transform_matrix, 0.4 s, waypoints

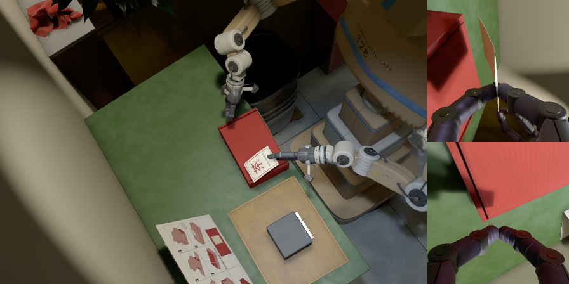R 507 -217 1006, 42 22 -88, 32 87 37, 0, tips 0 -7 146, 0 7 146. L 463 2 1020, 78 -57 -26, 30 -1 95, 0, tips 0 6 146, 0 -7 146. Base. Camera 697 425 2549, -6 -35 -93, -85 51 -14
right matrix: -0.849 0.316 0.423 0.507 0.436 0.872 0.223 -0.217 -0.298 0.374 -0.878 1.006; gripper: 0.000; thumb: 0.000 -0.007 0.146; index: 0.000 0.007 0.146
left matrix: 0.542 0.304 0.784 0.463 0.825 -0.013 -0.565 0.002 -0.162 0.953 -0.257 1.020; gripper: 0.000; thumb: 0.000 0.006 0.146; index: 0.000 -0.007 0.146
base: 0.000 0.000 0.000

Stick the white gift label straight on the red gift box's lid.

right matrix: -0.850 0.316 0.423 0.507 0.436 0.871 0.225 -0.218 -0.297 0.376 -0.878 1.006; thumb: 0.000 -0.004 0.144; index: 0.000 0.004 0.145
left matrix: 0.552 0.304 0.776 0.447 0.818 -0.018 -0.575 -0.101 -0.161 0.953 -0.258 1.007; thumb: 0.000 -0.004 0.141; index: 0.000 0.007 0.139
